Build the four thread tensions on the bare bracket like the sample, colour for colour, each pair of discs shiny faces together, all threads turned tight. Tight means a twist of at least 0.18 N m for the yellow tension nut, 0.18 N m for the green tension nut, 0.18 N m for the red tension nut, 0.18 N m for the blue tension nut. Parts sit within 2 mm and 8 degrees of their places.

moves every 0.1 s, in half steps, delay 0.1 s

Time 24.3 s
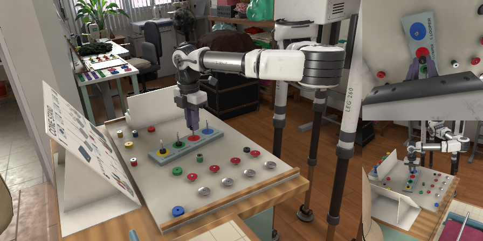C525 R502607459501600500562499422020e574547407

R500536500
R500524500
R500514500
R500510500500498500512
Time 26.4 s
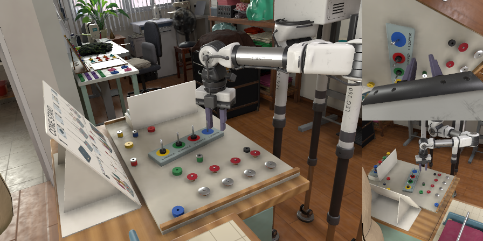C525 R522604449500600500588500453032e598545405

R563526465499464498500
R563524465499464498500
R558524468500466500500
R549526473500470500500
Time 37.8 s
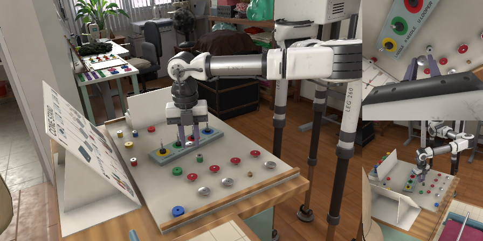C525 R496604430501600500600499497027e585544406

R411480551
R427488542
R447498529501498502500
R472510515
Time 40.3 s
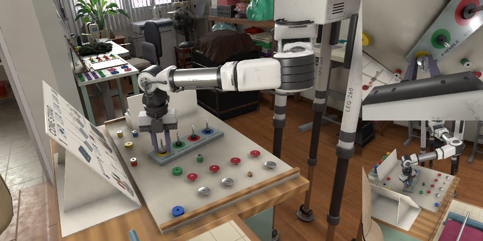C525 R477614441500600500600500499027e561549411

hold
hold
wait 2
R502484499
R503470494
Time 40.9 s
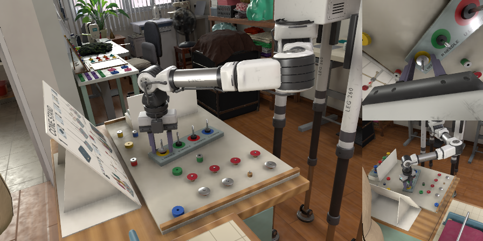C525 R477615441500600500600500499041e561549411

R516466471
R533472443500502500500
R547486420e562504480
R554500407500502500500
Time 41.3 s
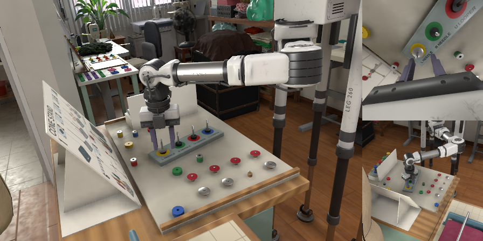C525 R480608435500600500600500498041e566546409

R556510403499502498500
R556508403499504498500
R557508400
R555510401500502500500
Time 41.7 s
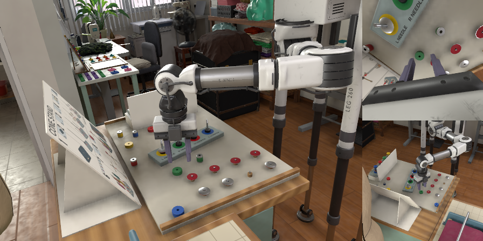C525 R492609415501600500600499496041e581548406

R551510410500502500500
R545512423
R529522450
R513534474
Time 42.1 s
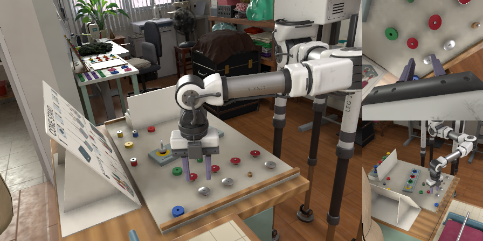C525 R503611397500600501600500495041e592550404

R504534491
R501528497
R500514500
hold
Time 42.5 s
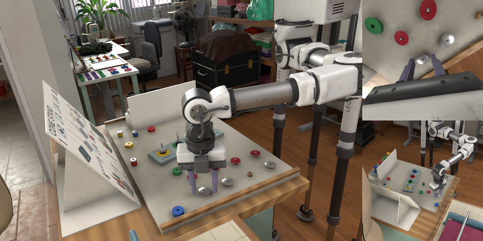C525 R505618393501600500600499495041e594553404

R501500502500502500500
hold
R500500500
R498500501500500500460
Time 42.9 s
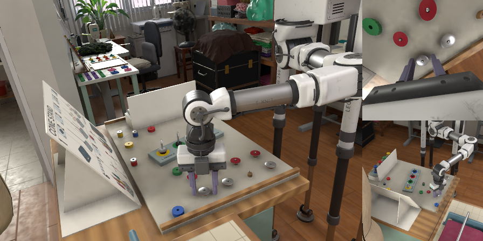C525 R505618393501600500600499494041e594554404

hold
R500500500
hold
hold
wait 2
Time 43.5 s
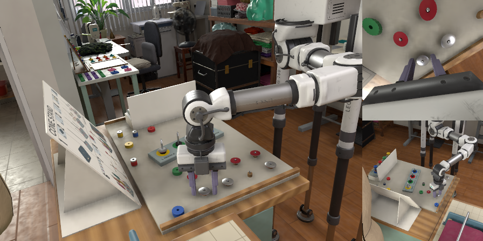C525 R505618393501600500600499494041e594554404

hold
hold
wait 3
R500488500
R498474505
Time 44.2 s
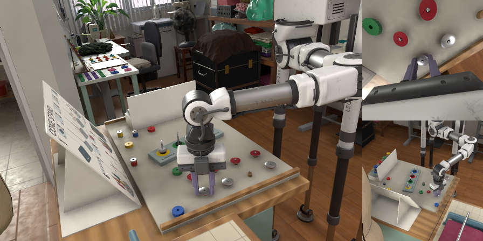C525 R505618393501600500600499494027e594554404

R493468524
R487472551500498500500
R479474578
R475472596
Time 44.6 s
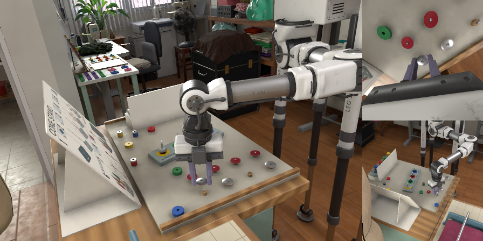C525 R504613398500600500600500494027e593550404

R472472607
R473472608500498500500
R472472607
R472472607
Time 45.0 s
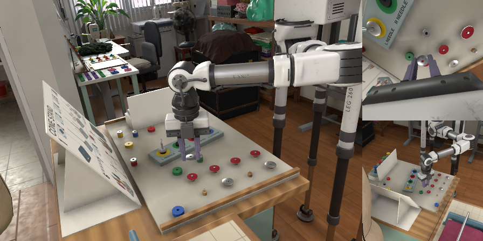C525 R498607420500600500600499495027e586546405

R472474604502498499500
R474476599
R479484582
R483494561
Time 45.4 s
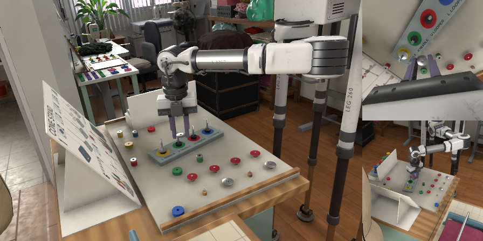C525 R491601441501600500600499497027e574542408

R490510535
R496518514
R501516502
hold
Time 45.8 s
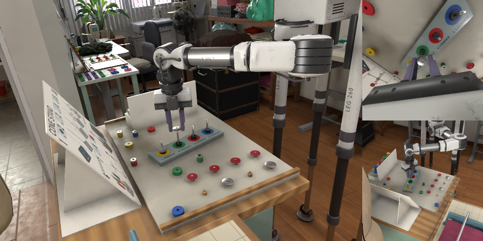C525 R489602450501600500600499497027e568541409

R499500498
hold
hold
R500504500
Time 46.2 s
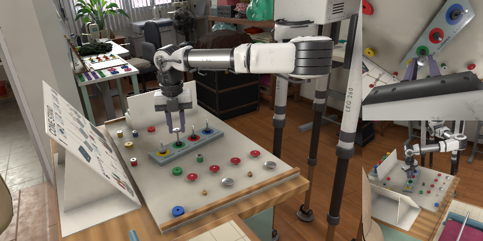C525 R489603450501600500600499497027e569542409

R500508500
R500512500
R500514500
R500510500
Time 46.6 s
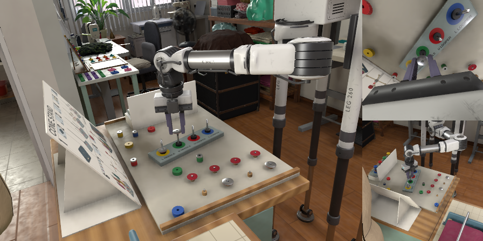C525 R489605450501600500600499497027e568542409

hold
hold
R500518500
R500534500
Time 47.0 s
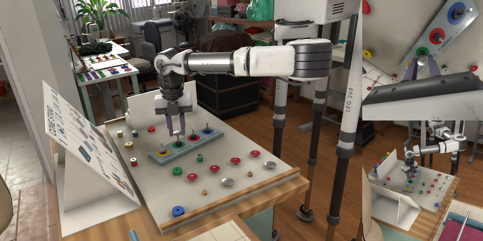C525 R489606450501600500600499497027e568543409

R500538500
R500530500
R500522500
R500514500500500500514
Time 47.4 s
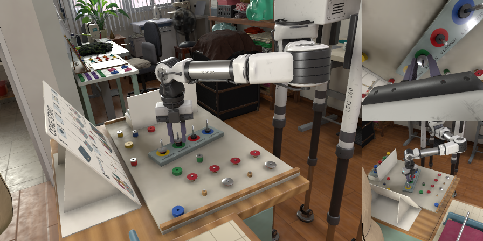C525 R489613450501600500600499497027e568546409

hold
hold
hold
hold
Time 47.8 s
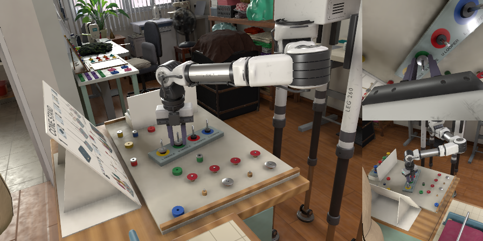C525 R489614450501600500600499497035e568547408

hold
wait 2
R500484500
R503466496
R508448486
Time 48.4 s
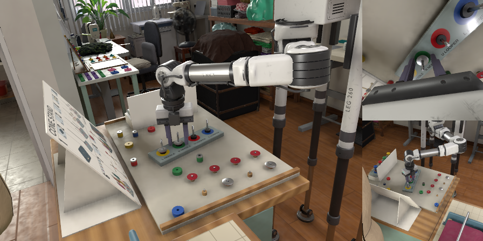C525 R489613450501600500600499497041e568547409

R519440472
R535456447
R547482424
R554506411
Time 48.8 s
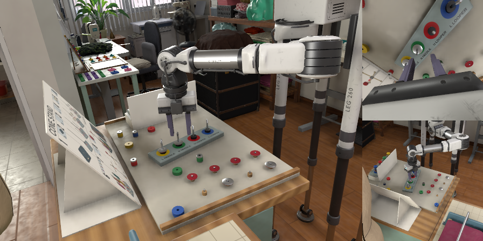C525 R493603444501600500600499497041e575542408

R558518409
R558522409
R558520409
R557520408
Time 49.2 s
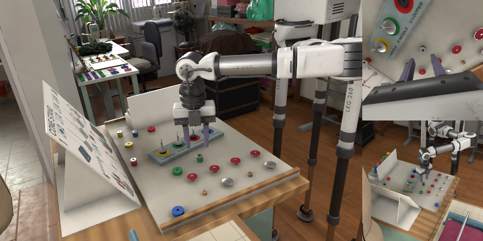C525 R505605425501600500600499497041e592544405

R556522410
R551522418
R542524431e545522503
R528530455498500501500
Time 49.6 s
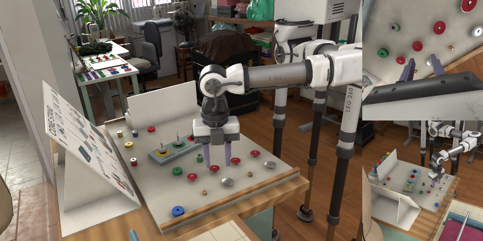C525 R517610407501600501600499497041e606548406

R514536479
R505534493
R501526497
R500514500
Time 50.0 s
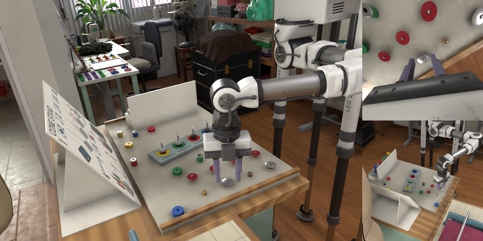C525 R521616401500600500600500496041e610552406

hold
hold
R498500501500500500460
hold
R500500500
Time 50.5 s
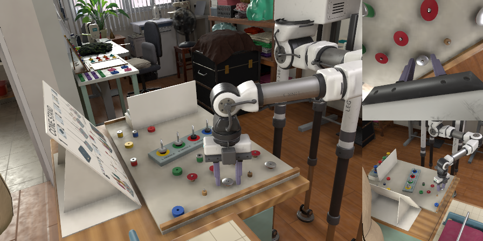C525 R521618401500600500600500496041e610553406

hold
hold
hold
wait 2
R500488500
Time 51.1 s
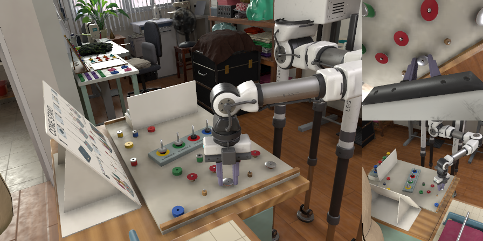C525 R521618401500600500600500497027e610553406

R498474505
R492468527
R484472554
R474472582
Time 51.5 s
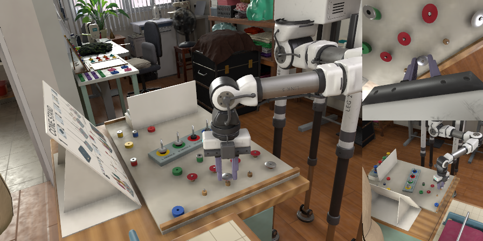C525 R520614403500600500600500497027e610551406

R468472600
R465474608502502499500
R466474610
R466474610
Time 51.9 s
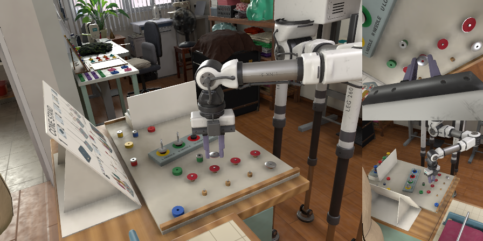C525 R514608422501600500600499496027e602546405

R466472610500502500500
R465472608
R467476602
R472484586
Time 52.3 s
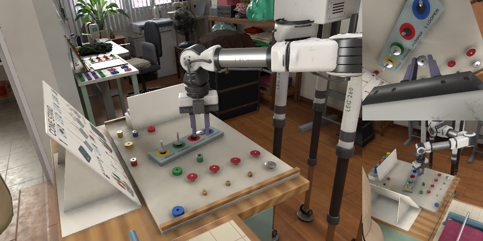C525 R506602445501600499600499495027e587541406

R481494565
R488508536
R496518514
R499514503
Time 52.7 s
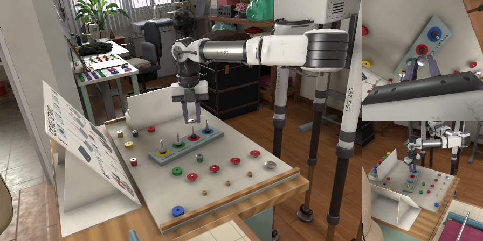C525 R502601459501600499600499495027e575539408

R500506500
hold
hold
R500504500
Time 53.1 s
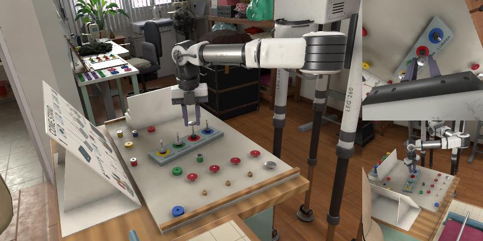C525 R501603459501600500600499495027e575540408

R500508500
R500512500
R500514500
R500510500
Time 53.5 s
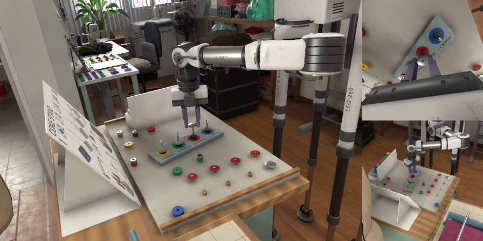C525 R501605459501600500600499495027e575541408

R500504500
hold
hold
R500516500
R500532500
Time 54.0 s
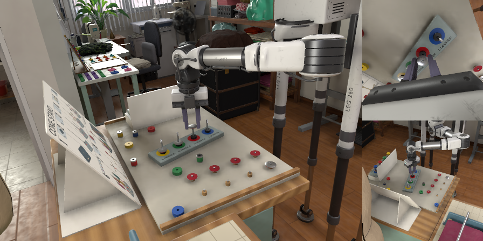C525 R501606459501600500600499495027e574541408

R500538500
R500532500
R500522500
R500514500500500500514
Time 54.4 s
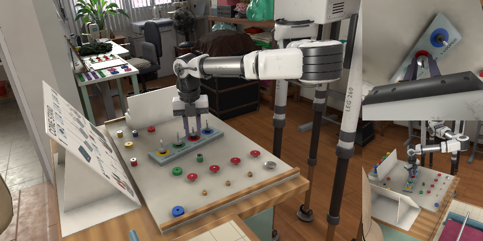C525 R501613459501600500600499495027e574544407

hold
hold
hold
hold
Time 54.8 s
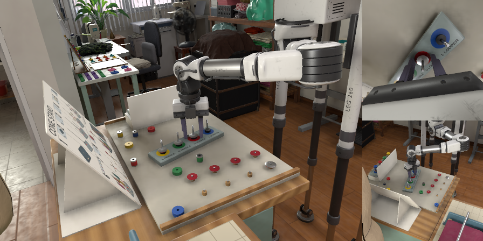C525 R501614459501600500600499495041e573545407

hold
R500484500
R502464499
R506440494
R514426488
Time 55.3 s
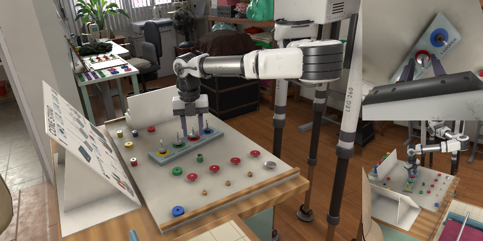C525 R501611459501600500600499495041e574543407

R534438470
R557466450
R572496436
R580514429e616526491
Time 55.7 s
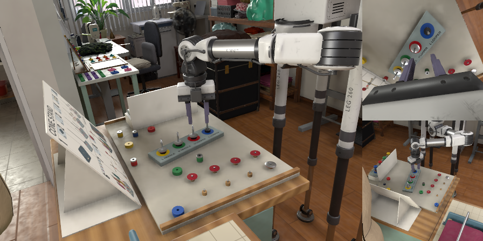C525 R508599453500600500600499495041e585538407

R582524428500502500500
R582526428
R582524428
R582524428
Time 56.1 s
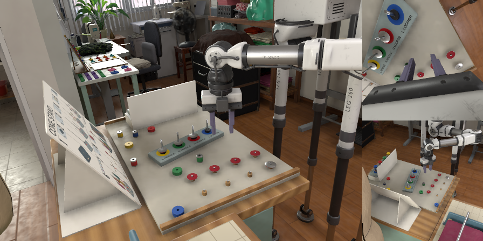C525 R526603438500600500600500494041e610544407

R582526428
R580526429
R574524435
R562524443
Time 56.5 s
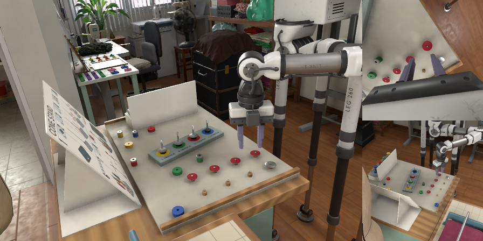C525 R543608424500600500600500494041e632549414

R541530462
R519536481
R508536493
R502528499
